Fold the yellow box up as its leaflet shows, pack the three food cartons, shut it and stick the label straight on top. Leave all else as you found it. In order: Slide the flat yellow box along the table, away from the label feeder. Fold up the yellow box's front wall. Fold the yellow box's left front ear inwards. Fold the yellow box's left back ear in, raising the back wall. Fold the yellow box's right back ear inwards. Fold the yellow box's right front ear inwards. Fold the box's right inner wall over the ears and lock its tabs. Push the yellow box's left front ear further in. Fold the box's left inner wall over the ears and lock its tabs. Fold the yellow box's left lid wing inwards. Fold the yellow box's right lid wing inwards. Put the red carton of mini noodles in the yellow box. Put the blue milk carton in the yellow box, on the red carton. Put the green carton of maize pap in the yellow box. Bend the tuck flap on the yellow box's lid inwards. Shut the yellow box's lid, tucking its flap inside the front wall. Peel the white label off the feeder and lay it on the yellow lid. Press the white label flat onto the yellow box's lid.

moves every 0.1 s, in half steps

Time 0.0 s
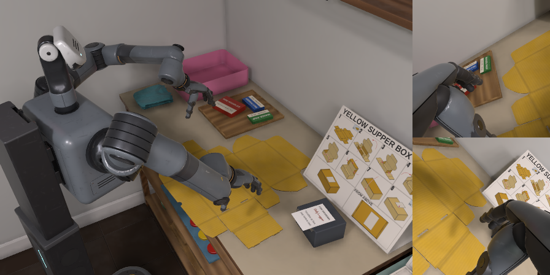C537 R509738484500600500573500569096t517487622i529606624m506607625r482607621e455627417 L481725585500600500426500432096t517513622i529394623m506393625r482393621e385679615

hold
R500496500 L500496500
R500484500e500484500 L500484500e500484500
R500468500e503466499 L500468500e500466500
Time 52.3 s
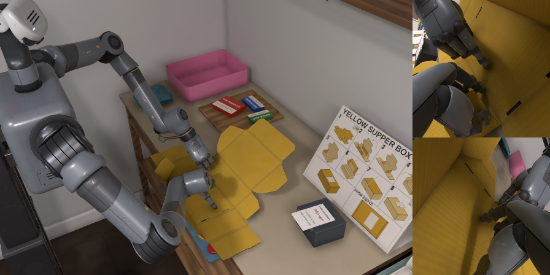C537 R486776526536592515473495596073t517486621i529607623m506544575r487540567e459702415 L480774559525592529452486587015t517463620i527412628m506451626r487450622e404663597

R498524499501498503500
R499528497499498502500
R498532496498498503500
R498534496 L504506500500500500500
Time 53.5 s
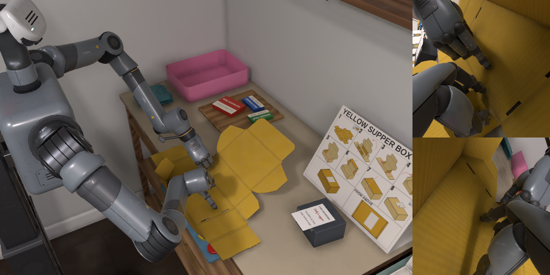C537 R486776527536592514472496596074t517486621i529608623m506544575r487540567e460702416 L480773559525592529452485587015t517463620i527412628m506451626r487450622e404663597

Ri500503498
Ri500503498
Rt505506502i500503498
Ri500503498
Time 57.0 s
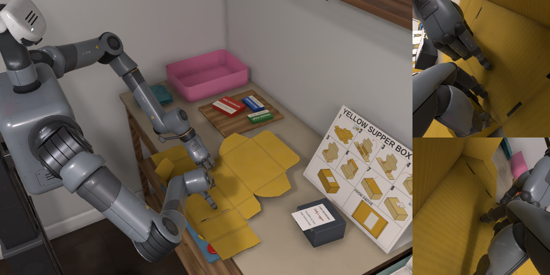C537 R486776527536592514472496596074t517485621i529607623m506544575r487540567e460702416 L481773559526592529452486587018t517466622i526423629m506440627r486439623e404663597

L507504504498500503500
Ri500503498 L511498509490498512500
L517488518483496523500
Ri500503498 L522482521480496528500
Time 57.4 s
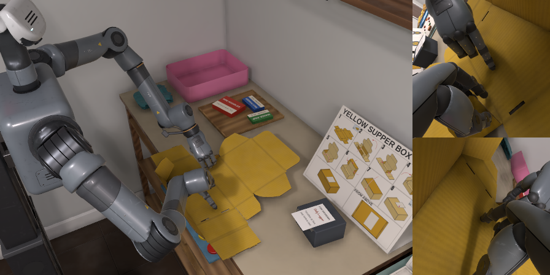C537 R486776527536592514472496596074t517486621i529607623m506544575r487540567e460702416 L482771560515596522452488587018t517466622i526423629m506440627r486439623e410657594

L523480524482494529500
Ri500503498 L523480524482494529500
Ri500503498 L523480524480494528500t500497499e533502464
L522482526480496528500t501495499e515528481
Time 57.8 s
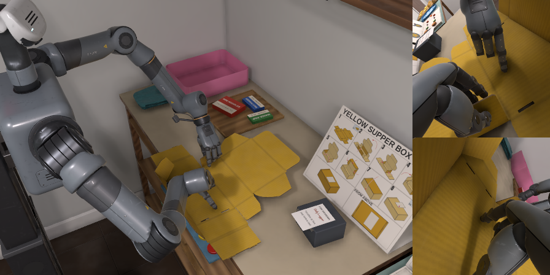C537 R486776527536592514472497596074t517486621i529608623m506544575r487540567e460702416 L485766564494600507451491587016t517464622i526423629m506440627r486439623e420650583

Ri500503498 L518486528482496529500t501494498e506544487
L517486525482494529500e507556485
L517488522483494527500e505568482
L512494515488498519500
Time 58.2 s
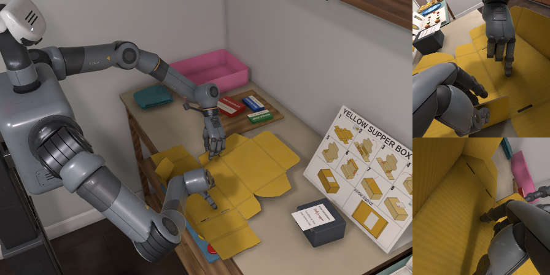C537 R486776527536592514472497596074t517486621i529608623m506544575r487540567e460702416 L487762568475597494450492586011t518459620i526423629m506440627r486439623e421662580

hold
hold
Rt503506501
hold
hold
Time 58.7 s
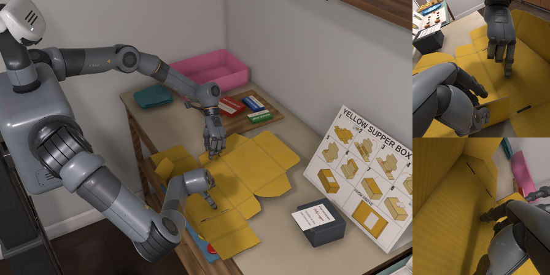C537 R486776527536592514472497596074t517486621i529608623m506544575r487540567e460702416 L487762568473596494450492586011t518459620i526423629m506440627r486439623e421665579

Rt503506502 L508508505500500500500t499505502i499511499m500508497r501508498
Rt503507502 L509512508t499506503i498526496r501509498
L507512507500500500500t499509503i498522496m500505497r501508498
Rt503507502 Lt501497499i499516495r500506499
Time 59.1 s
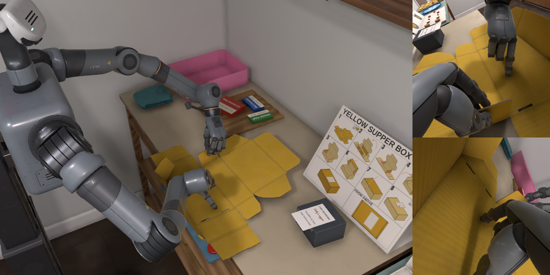C537 R486776527536592514472496596074t517486621i529607623m506544575r487540567e460702416 L487763569474596494450492586004t517467623i524446625m506447624r487447622e421666578

Lt501488496i499511496m500505498r500504498
Rt503506501 Lt502482493i499510495m500506497r500504498
Lr500505498
L504504505t502483494i499509496m500506498r500504498
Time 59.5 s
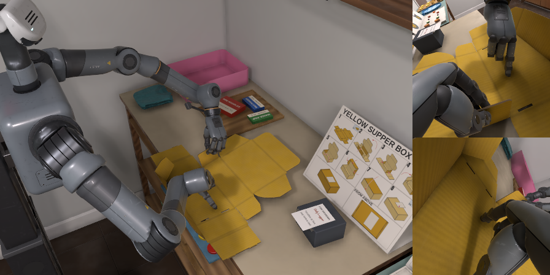C537 R486776527536592514472497596074t517486621i529608623m506544575r487540567e460702416 L487763569474596494450492586000t517464622i524450623m506449624r487448621e421666578

Ri500503498 L494500501500498500500e494482520
L486496496502496501500e483468534
Ri500502498 L480494490501494503500e483466534
L479496489499494502500e479474534
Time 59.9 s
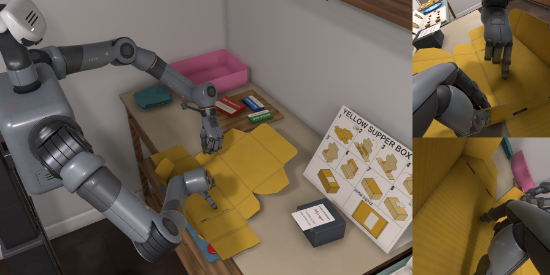C537 R486776527536592514472497596074t517486621i529608623m506544575r487540567e460702416 L483761567474597494448491585000t516465623i524451623m506450624r487449621e419661584

R498542496 L477498488497494501500t503482494i499507497r500502499e478476531
L476502489496494502500e478484527
L474504488498494503500e473492528
L474506488498494503500e474498526
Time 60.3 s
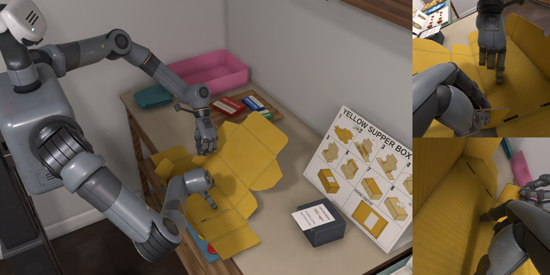C537 R486776527536592514472497596074t517486621i529608623m506544575r487540567e460702416 L478760563476597493445492583000t515465623i524451623m506450624r487448621e413657590

Ri500502499 L484508495t505482493r500502499
hold
L500508500498498503500
Ri500501499
